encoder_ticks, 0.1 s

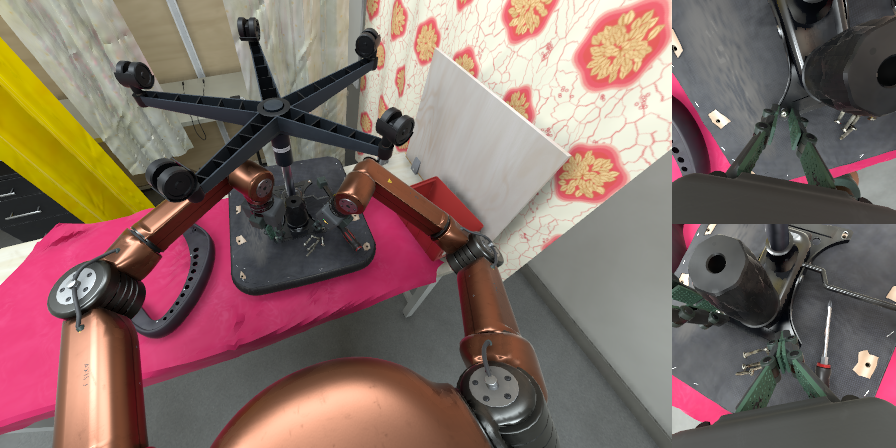R joints 56 47 -26 102 -119 89 12, 656 -125 91, 39 27 -88, 57 -82 0, 0. L joints 90 35 -65 72 -98 91 -165, 660 11 91, 8 -3 -100, -64 -77 -3, 20. Torso joints 260. Camera 174 -23 798, 54 -18 -82, -32 -95 0
2684,2578,1750,3209,693,3060,2184,0,3076,2443,1313,2868,934,3087,174,20,260

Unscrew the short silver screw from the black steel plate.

2682,2576,1746,3206,690,3057,2182,0,3076,2443,1313,2867,934,3087,173,0,260
